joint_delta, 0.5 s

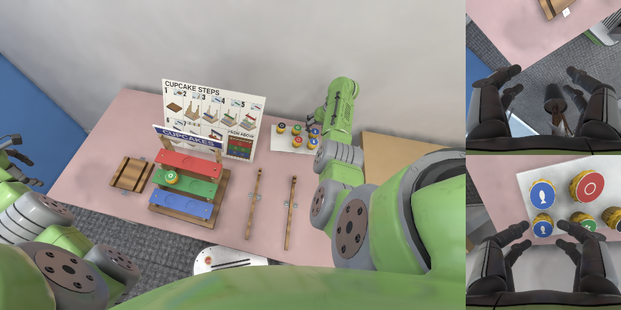R joints 31 28 24 38 33 -103 -62, 566 -481 79, 8 -4 -100, 44 90 0, 43, tips 18 -30 147, 18 30 146, -18 30 147, -18 -30 146. L joints 46 11 73 27 58 -145 44, 434 555 266, 0 0 -100, -85 -53 0, 71, tips 18 44 146, 18 -43 146, -18 -44 147, -18 44 146. Torso joints 760. Base. Camera 98 -11 829, 47 -8 -88, -17 -98 0

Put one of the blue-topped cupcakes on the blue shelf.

R501522449478469574466497t500503500i500498500m500497500r500502500 L500500500500500500500501t500500500i500499500m500500500r500500500 B500500500
